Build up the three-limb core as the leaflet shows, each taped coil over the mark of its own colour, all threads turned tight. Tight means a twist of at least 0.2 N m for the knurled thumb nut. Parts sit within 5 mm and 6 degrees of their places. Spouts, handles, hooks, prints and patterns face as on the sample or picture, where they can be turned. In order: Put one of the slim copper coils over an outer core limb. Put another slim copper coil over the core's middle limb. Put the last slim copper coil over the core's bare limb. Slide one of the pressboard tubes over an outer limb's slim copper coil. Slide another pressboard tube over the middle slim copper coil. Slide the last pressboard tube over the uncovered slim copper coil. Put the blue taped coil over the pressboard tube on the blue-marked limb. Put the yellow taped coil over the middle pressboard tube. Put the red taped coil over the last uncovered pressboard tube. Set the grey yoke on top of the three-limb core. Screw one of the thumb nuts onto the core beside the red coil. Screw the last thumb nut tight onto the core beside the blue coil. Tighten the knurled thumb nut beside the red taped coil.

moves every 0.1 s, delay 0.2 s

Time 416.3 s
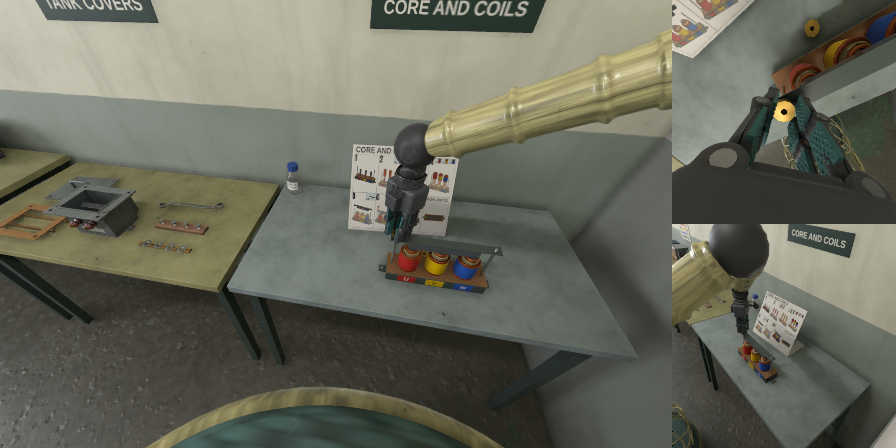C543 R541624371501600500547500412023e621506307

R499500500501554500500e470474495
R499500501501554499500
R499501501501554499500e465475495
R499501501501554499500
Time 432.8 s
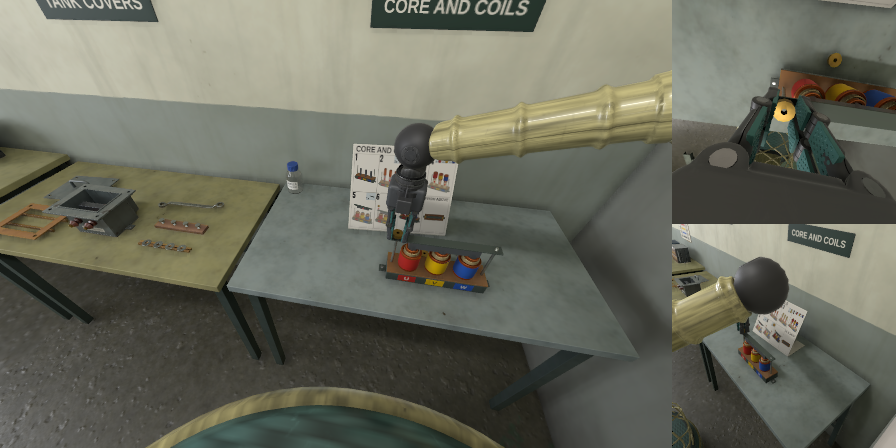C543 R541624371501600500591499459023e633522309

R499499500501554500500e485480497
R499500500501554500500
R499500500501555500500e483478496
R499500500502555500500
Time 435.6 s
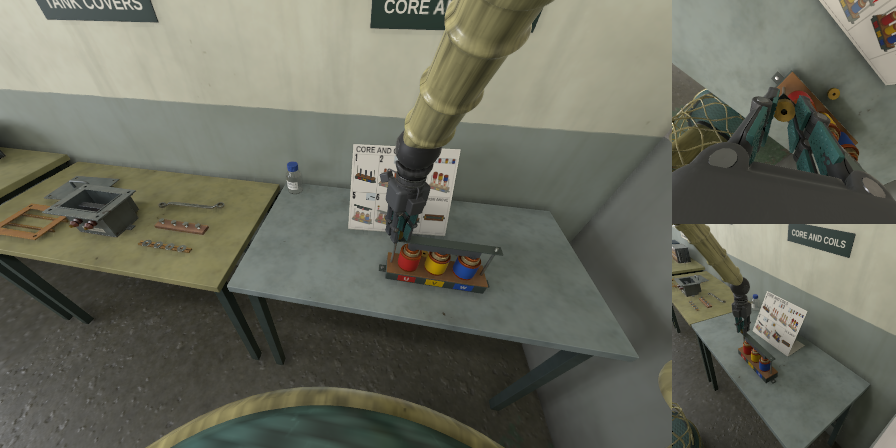C543 R541624372500600501598500522023e536473295

R500500500500500500500
hold
hold
hold
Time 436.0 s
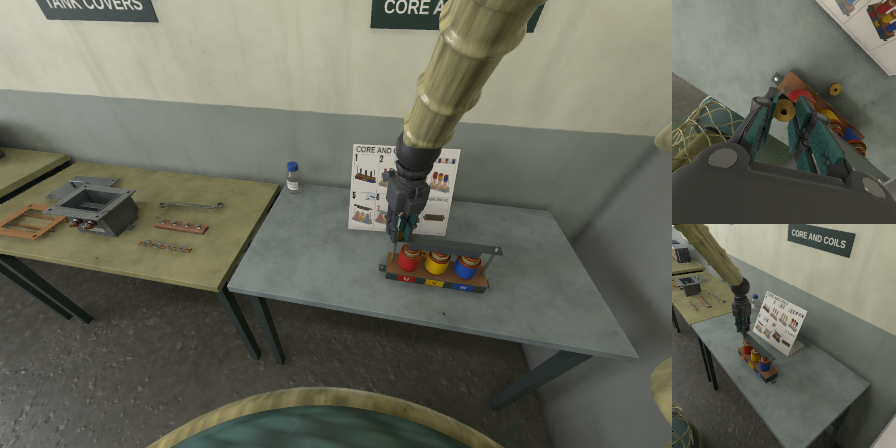C543 R541623372500600501598500519023e535473294

R500501499499477499523
R501502499499456499500e533498505
R501502499500448499500
R501501500500447500500e544500505
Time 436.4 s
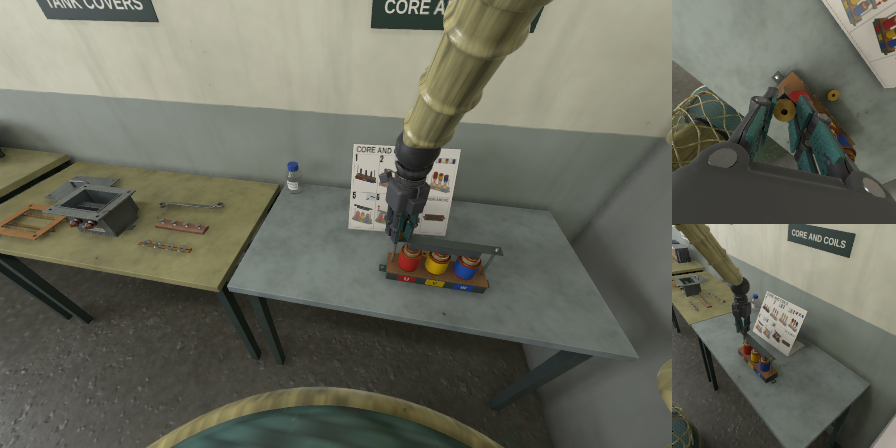C543 R541624372501600500591499541033e537473295

R499500501499448500500
R500500502499448500500e546505506
R500500501500448500500
R500499500500448500500e545508506
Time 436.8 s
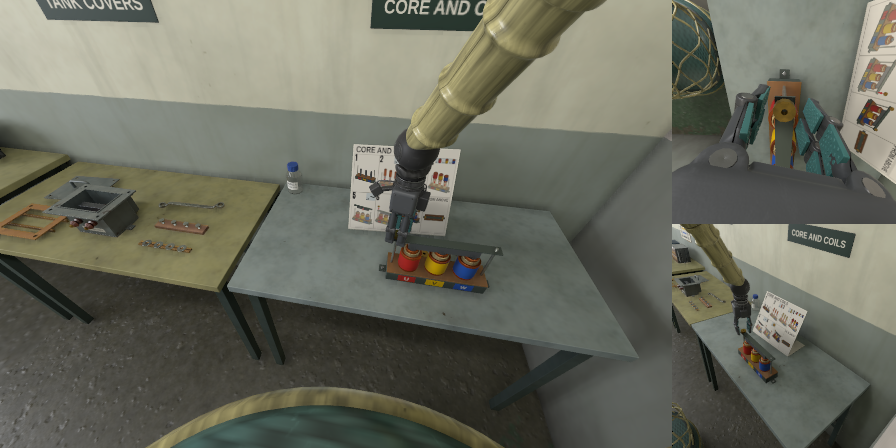C543 R541624372501600500536499593046e555473297

R499499500499448500500
R499500501499449500500e545514507
R499500501499449500500
R499499501500448500500
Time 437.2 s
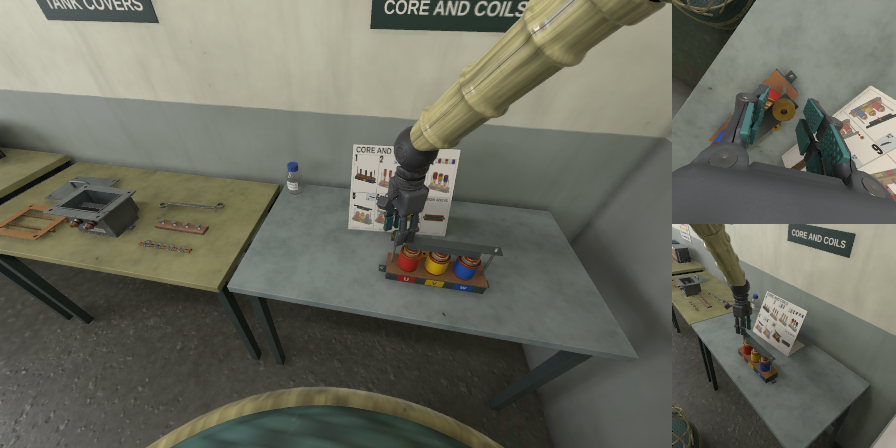C543 R541624372501600500460500591046e574477299

R499499500500448500500e542519507
R498500500499448500500
R499501500499449500500e539524507
R499501500499449500500
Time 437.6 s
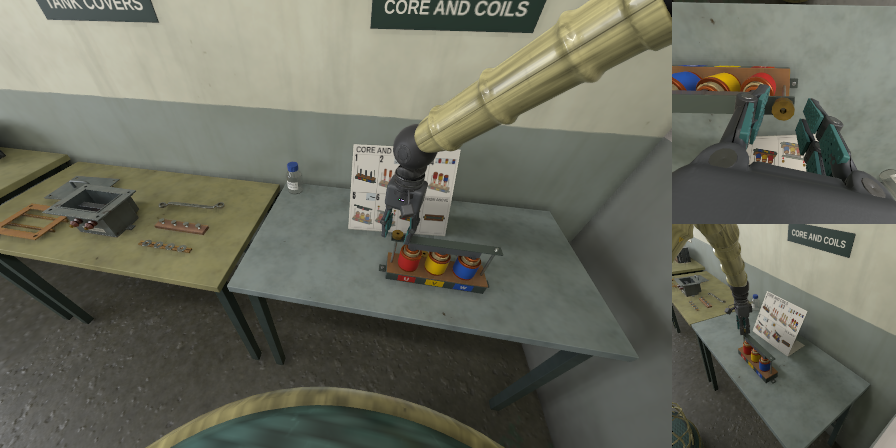C543 R541624372501600501407501537046e592484302

R499500499499448500500e534525506
R499499499500448500500
R500500499500449500500e529524505
R499500499499448500500
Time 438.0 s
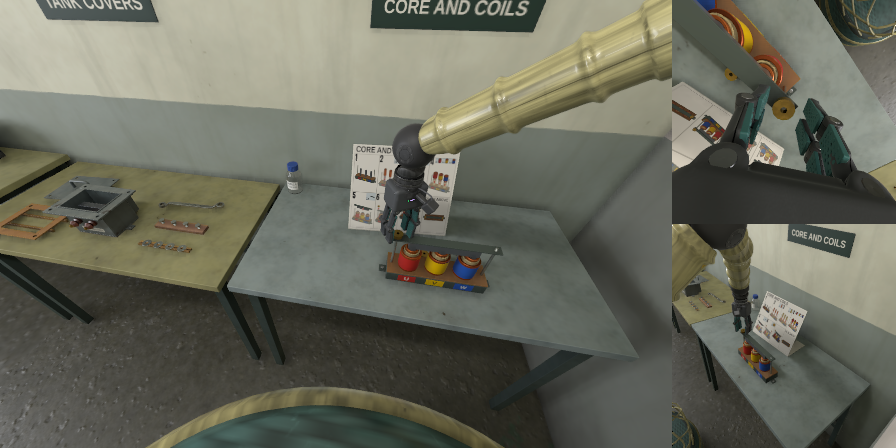C543 R540624372501600501412501452046e611496305

R500500499499448500500e525525505
R500500499500448500500
R500500499500448499500e520523504
R500500499499448499500
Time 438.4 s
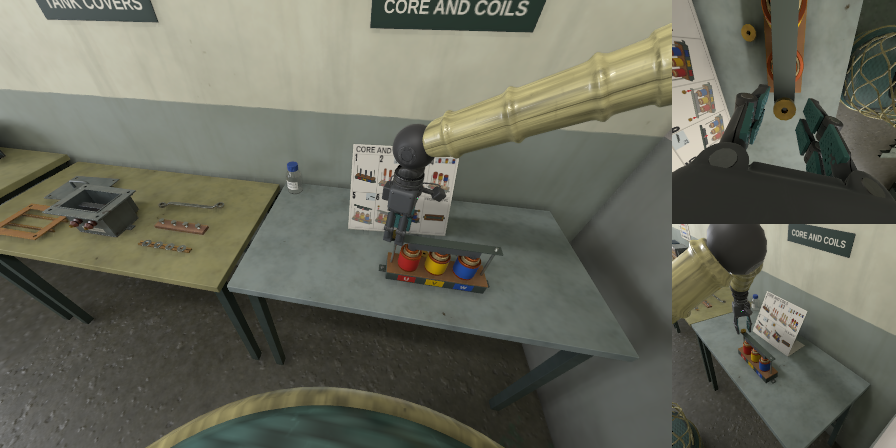C543 R541624372501600501462501408046e620504307

R500500500499448500500e517522504
R500500499499449500500
R501500499500449500500e514520503
R500500500500452500500
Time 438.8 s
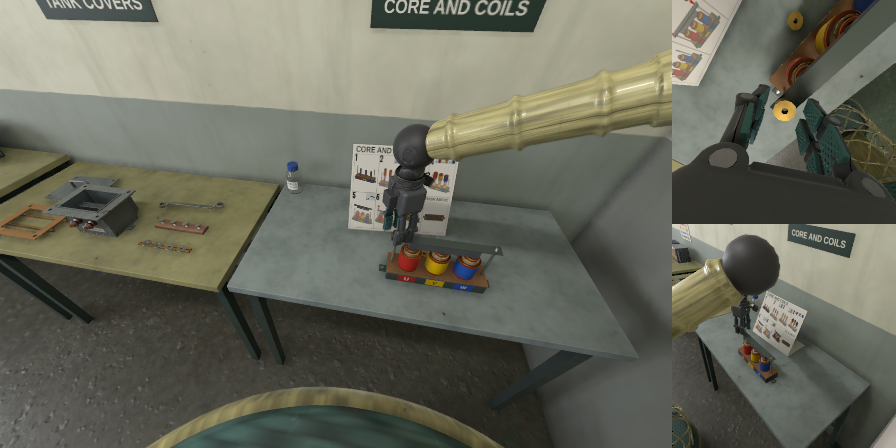C543 R540624371501600501538500407046e627514308

R501500500500470500500
R500500500500489500500
hold
hold
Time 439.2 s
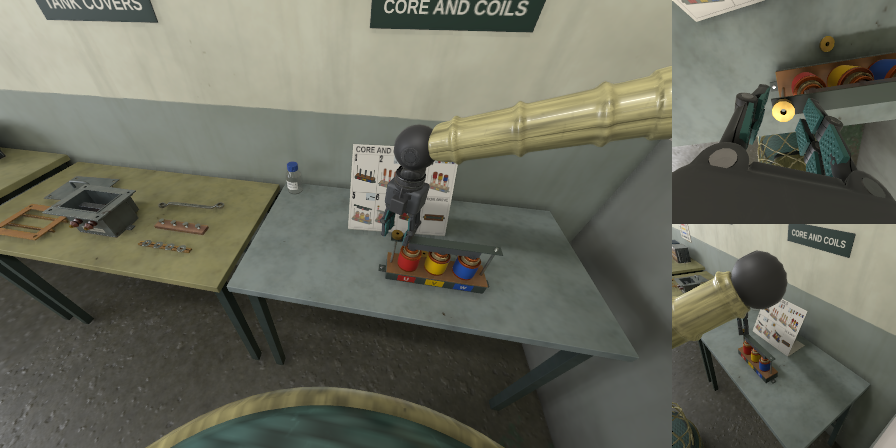C543 R541624371501600501581500441046e632520309

R500490500e502499497
R502481500500499500500e504496493
R511477505500494500500e509497489
R520480510499489500500e514502488
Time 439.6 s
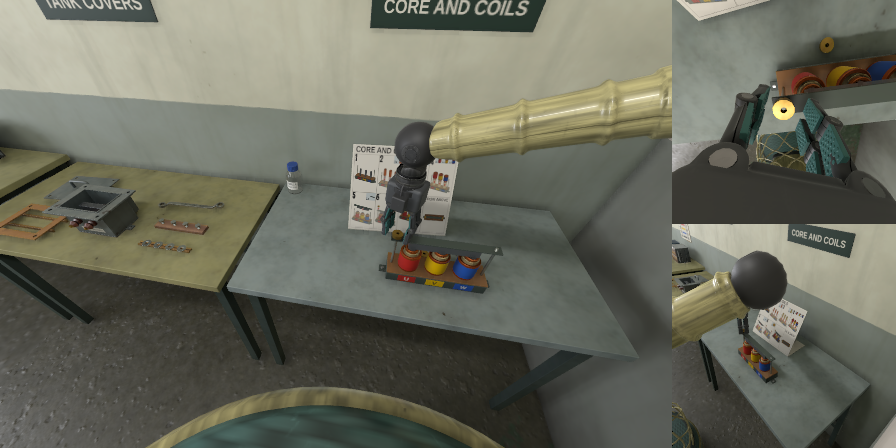C543 R541622371501600501581500442046e633520308

R528489514499485500500e518509489
R532499516500483500500e519515491
R533509516500482500500e519519494
R533518516500482500500
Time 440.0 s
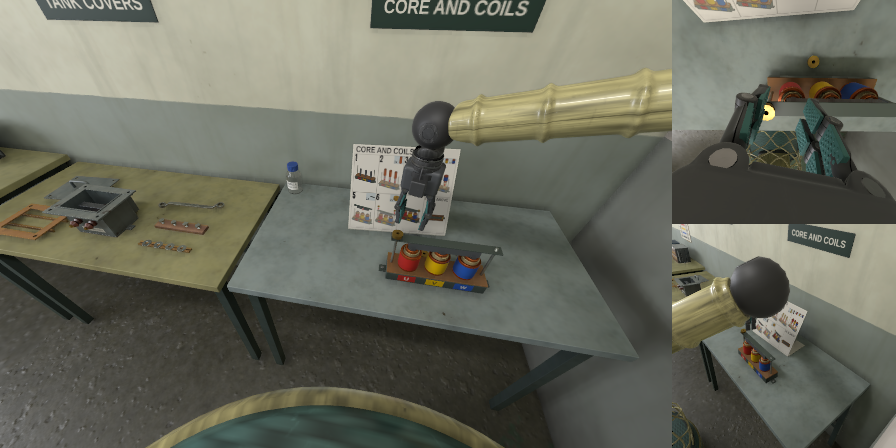C543 R550615376500600500590500457046e638521304

R531530515499483500500
R528539514500485500500
R519546510500489500500e508526506
R510548505500494500500e504526510
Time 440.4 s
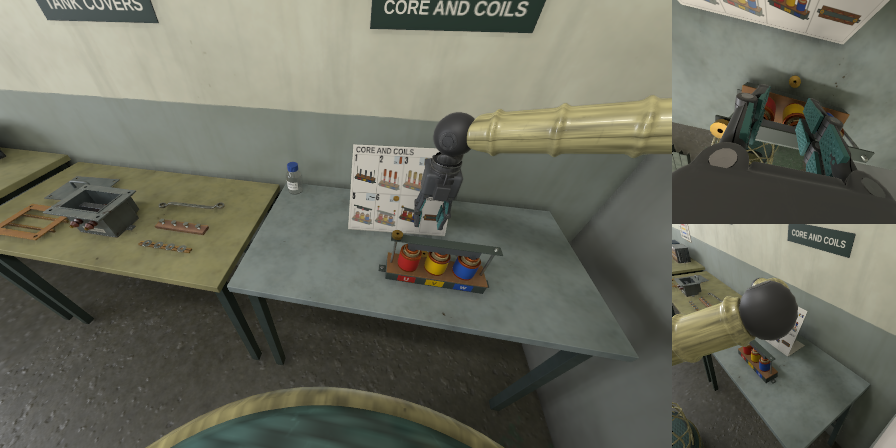C543 R566628383500600500599500485046e647532302

R503543502e501521510
R500533500e499514508
R500522499501500499500e499508505
R499513500e500505503
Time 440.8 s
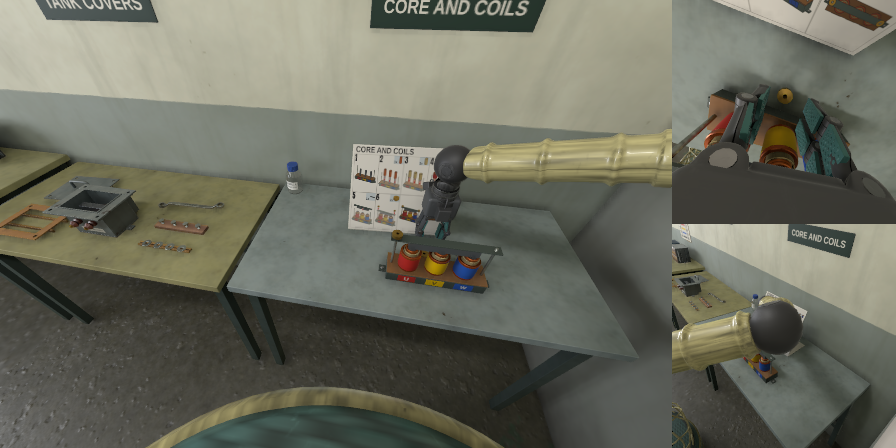C543 R569644384500600499600500490046e647540306

R499505500
hold
hold
R501507499500500501500
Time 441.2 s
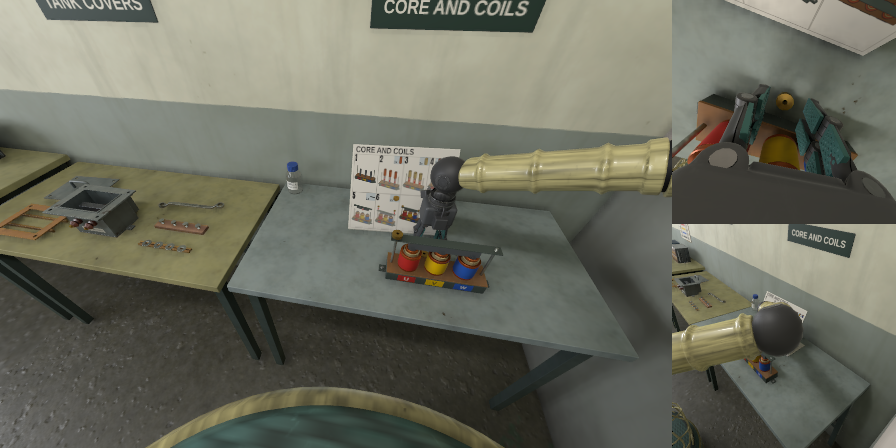C543 R569649384500600500600500490046e647543308

R502515498499500501500
R502520498
R501520500
R500516500
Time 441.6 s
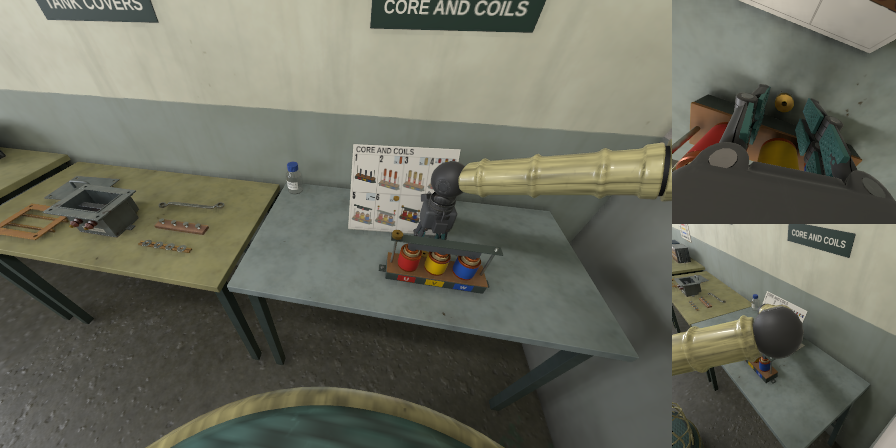C543 R569653384499600499600500490046e647545308

R499511500e500508503
R499505500
R500501500
R500499500
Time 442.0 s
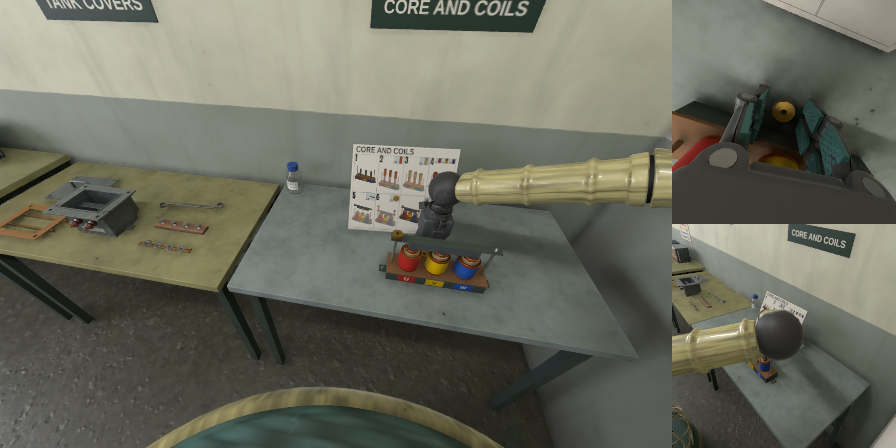C543 R569660384500600499600500490046e647548310

hold
R500500500500500500476
hold
hold
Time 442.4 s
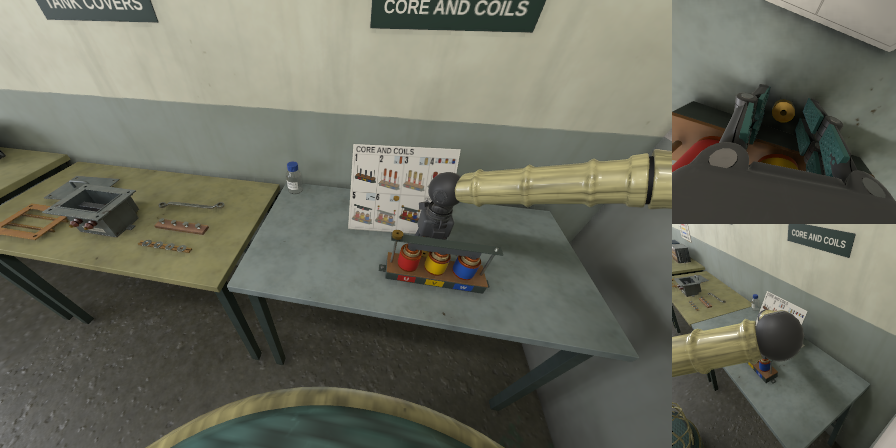C543 R569660384500600499600500490046e647548310

hold
R499498500500500500497
R499489500
R500478500
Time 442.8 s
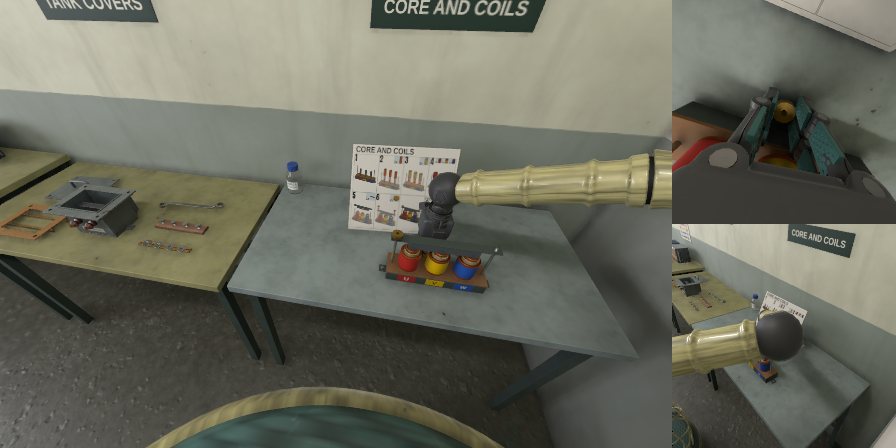C543 R570660384499600499600500490024e647548310

R500464500500501500500e503484490
R501453499500502500500e505481486
R503446497500505500500e506477482
R506446494500510500500e506476480
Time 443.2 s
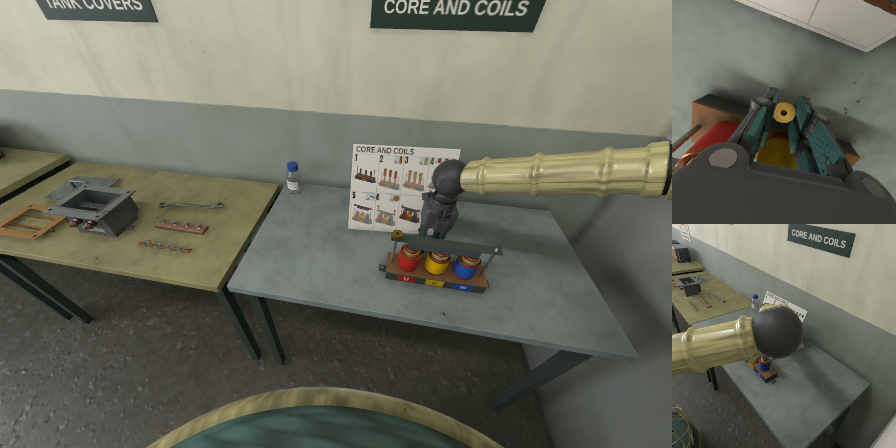C543 R570648384499600499599501489024e648544307

R509453492500515500500e506478479
R512461491499518499500e507482480
R513471491499519499500
R512478491500519500500
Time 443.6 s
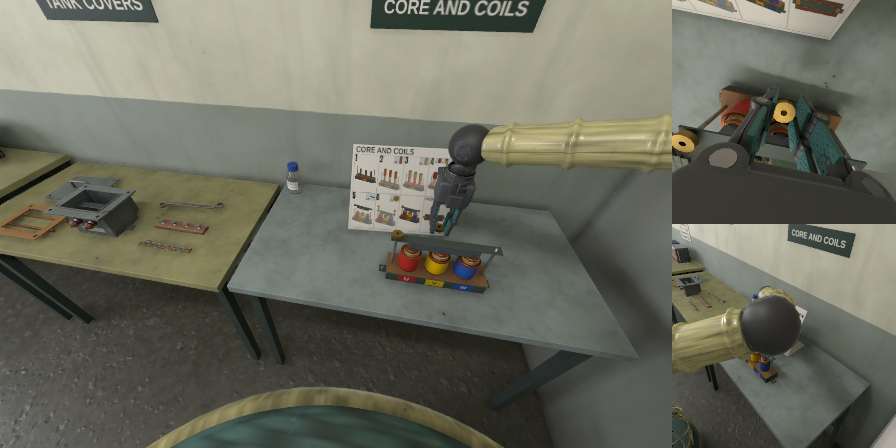C543 R573627381499600500596501472024e651534298

R512483491500519500500
R512486491500519500500
R512489491500519500500
R513491490499519499500e507496485
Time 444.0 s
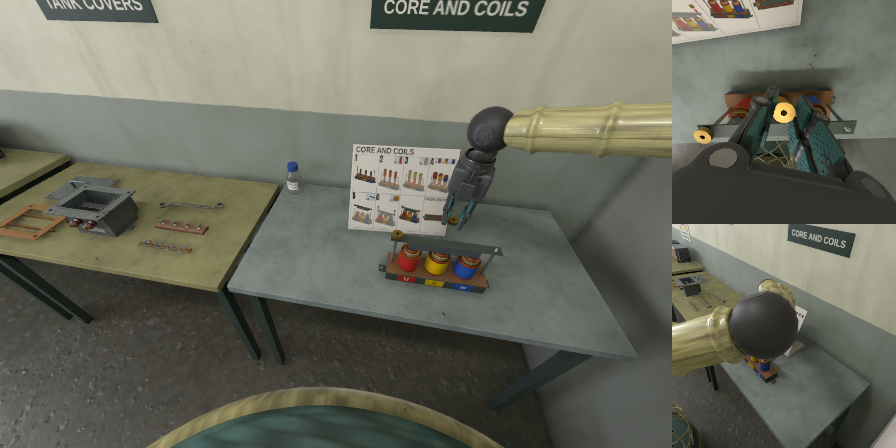C543 R578618377499600500584501446024e654529290

R513493490499519499500e507498486
R512495491500519500500
R512496491500519500500
R512497490500519499500
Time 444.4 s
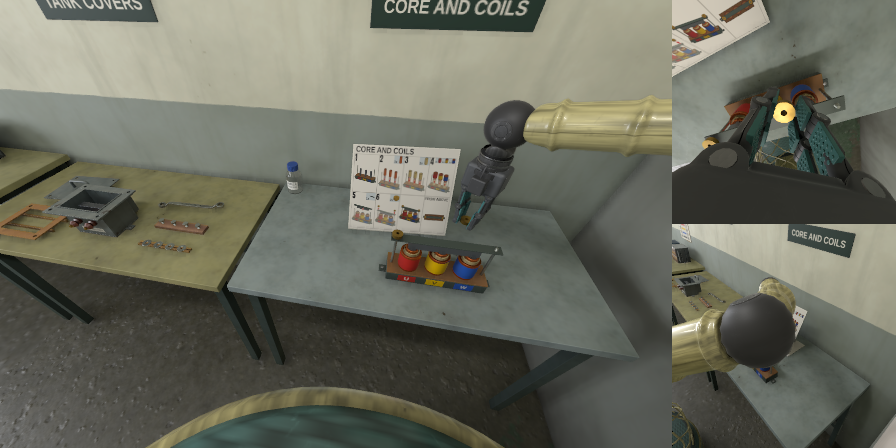C543 R584614373499600500566500425024e657527283

R512498490500519499500
R512499490500519500500e507501487
R512500491500519500500e508503487
R513502491500519500500
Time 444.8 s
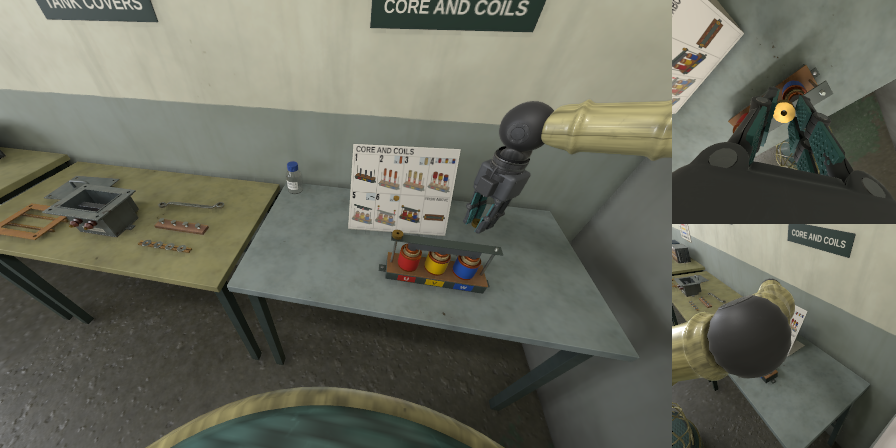C543 R590614368500600500538500408024e661525276

R512502490499519500500
R512503490499519499500
R513504490500519499500
R512505491500519500500e508504487
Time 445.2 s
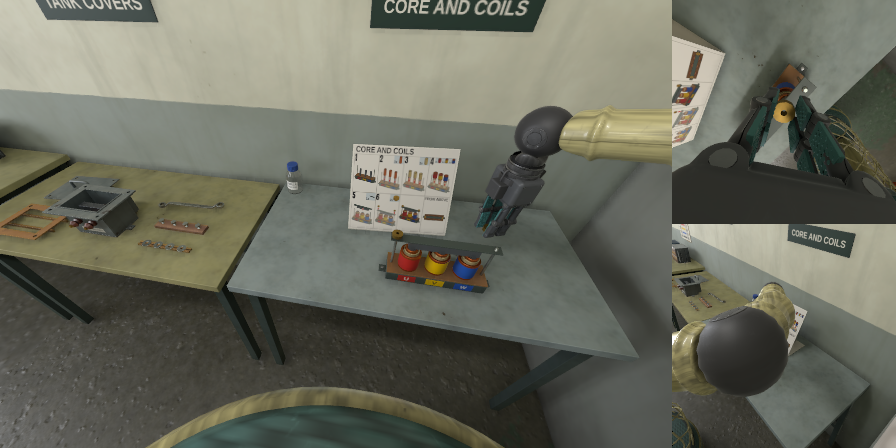C543 R595614365499600500514500401024e663526271

R512508491500518500500
R511510492500516499500
R506509494500510499500
R501506498500504500500
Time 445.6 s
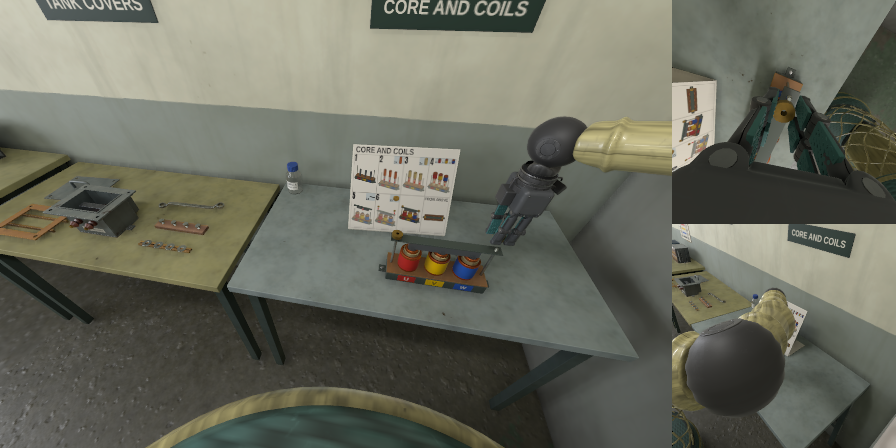C543 R600618361500600500486500401024e665527266

R500504500
hold
hold
hold
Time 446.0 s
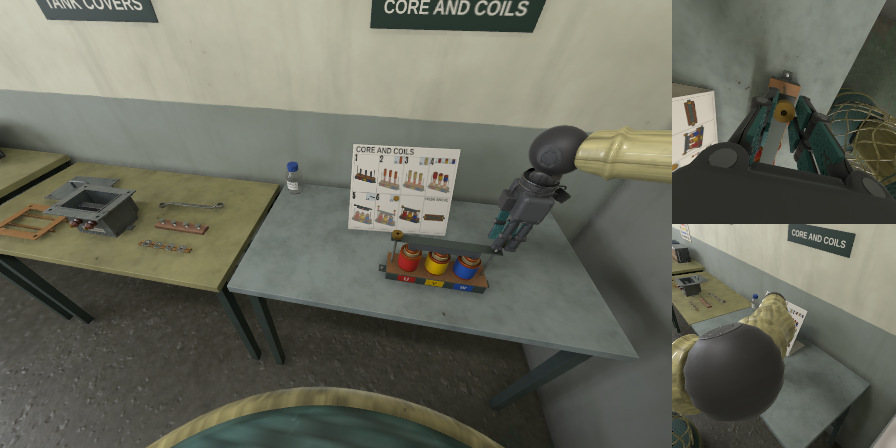C543 R601621360500600500480500402024e666528265

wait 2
R499500500
R498502499500500501500
R498503499
R500503499
R500503500
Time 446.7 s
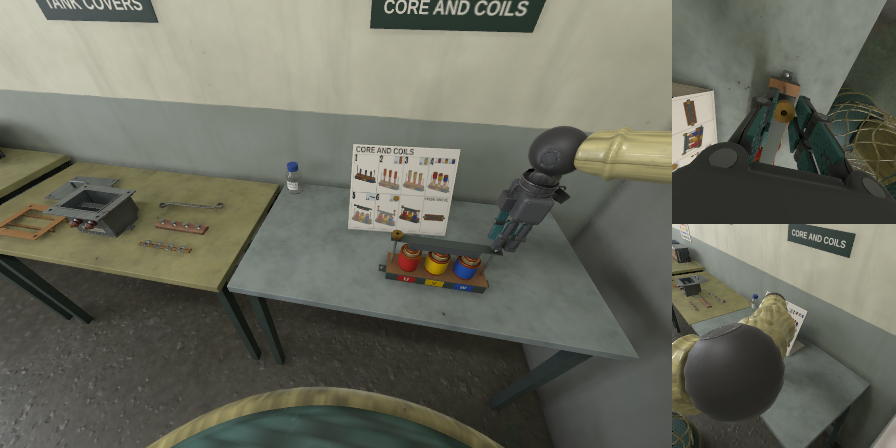C543 R601621359499600500480500402024e667528265

R499503500
R499503500
R499504500
hold
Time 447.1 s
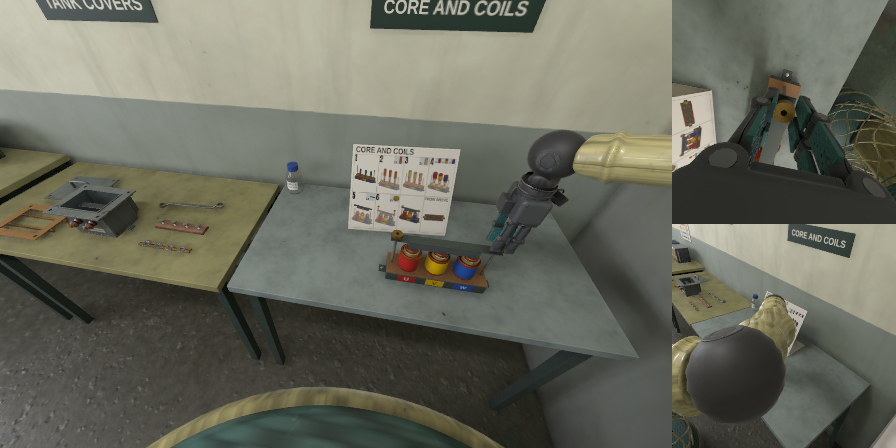C543 R601623359499600500480500402024e666529265

R500501500
hold
hold
R500500500500508500500
R499500501500522500500
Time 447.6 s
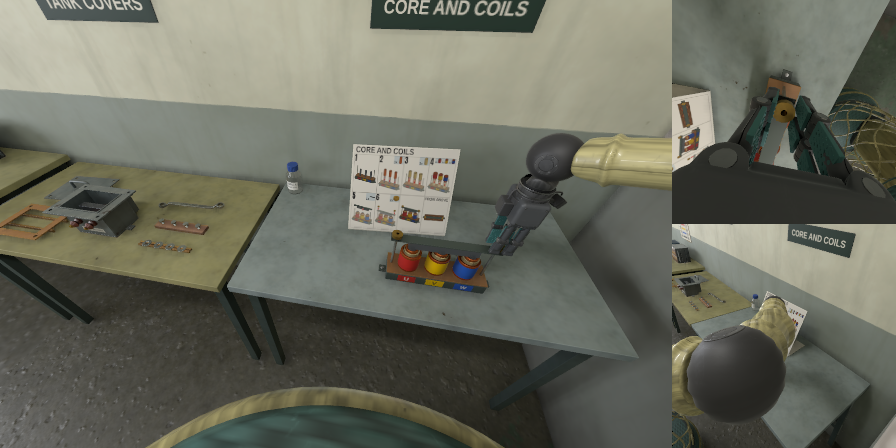C543 R601624359499600500480500402024e667529265

R499501501500532500500
R499501501500535500500
R500501501499536500500
R500501502499536500500
